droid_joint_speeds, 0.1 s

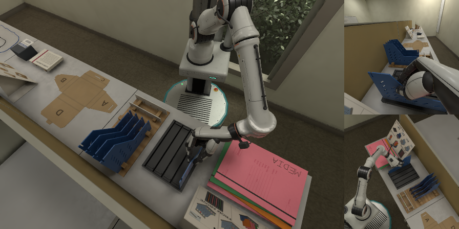R joints -27 39 86 -82 89 152, 730 90 166, 62 -24 -75, -35 -93 1, 0, tips 22 56 177, 34 76 179, 9 77 178, -14 61 80, -31 59 72. Torso joints 464. Base. Camera 929 84 874, -47 -17 -86, -25 97 -5

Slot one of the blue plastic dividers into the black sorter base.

[0.00, 0.00, 0.00, 0.00, 0.00, 0.00, 0.99, -0.005, -0.010, 0.002, 0.001, 0.017, 0.002, 0.001, 0.017, 0.001, 0.000, 0.000, 0.000, 0.000, 0.000, 0.000, 0.000, 0.000, 0.000, 0.00]
